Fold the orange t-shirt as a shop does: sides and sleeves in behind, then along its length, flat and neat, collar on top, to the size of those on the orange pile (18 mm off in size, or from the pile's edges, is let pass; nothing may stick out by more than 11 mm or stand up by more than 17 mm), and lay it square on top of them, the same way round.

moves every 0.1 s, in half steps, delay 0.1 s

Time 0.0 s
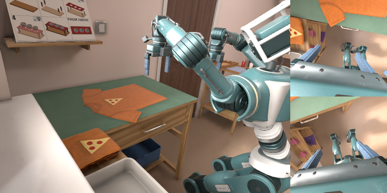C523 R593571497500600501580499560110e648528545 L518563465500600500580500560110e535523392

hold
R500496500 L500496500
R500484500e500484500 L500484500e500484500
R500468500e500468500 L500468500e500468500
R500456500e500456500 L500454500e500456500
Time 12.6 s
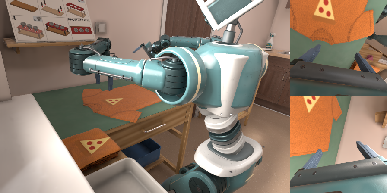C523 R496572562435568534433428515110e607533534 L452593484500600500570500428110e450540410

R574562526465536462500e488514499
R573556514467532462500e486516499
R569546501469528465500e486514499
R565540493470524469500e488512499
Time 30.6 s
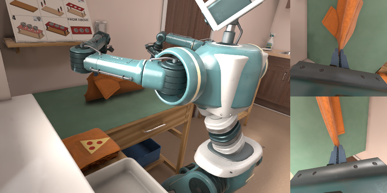C523 R514581577474593527435463566003e597539533 L436582500474593527564538433005e450539411

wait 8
R505502497 L503502497
R508506493e514496503 L506506493
R512512490502500502500 L510512490502500502500
R515514487503502503500 L513514486503500503500
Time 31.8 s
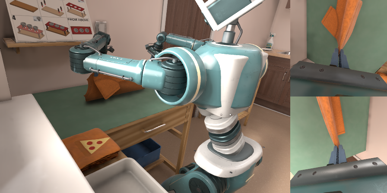C523 R515582576474593527435463566003e598539534 L437582500474593527564538433005e450539410

R519520479503502503500 L516520481503500503500
R521522478503500503500 L519522479503500505500
R523524476503500505500 L519526478503500505500
R523524476505502505500 L521526480503500503500
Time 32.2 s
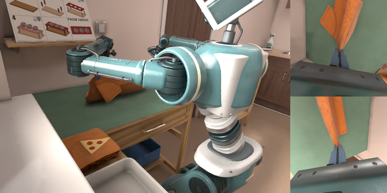C523 R519585572472591529436460566003e605541535 L440586496472591530563541434005e449541405

R523524476 L519526479503500503500
R523526478503500503500 L519526479503500505500
R521528478503500505500 L519526479503500505500
R521526478505502505500 L519526479503502503500
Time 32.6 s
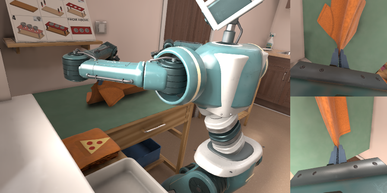C523 R524591567470590532438456565003e614544536 L444592492469590532562544435005e448544400

R523526478 L519528479503502503500
R521526478503500503500 L519528479503500503500
R521528478503500503500 L519528479503500503500e498506479
R523530478503502503500 L519528479503502503500e498504479
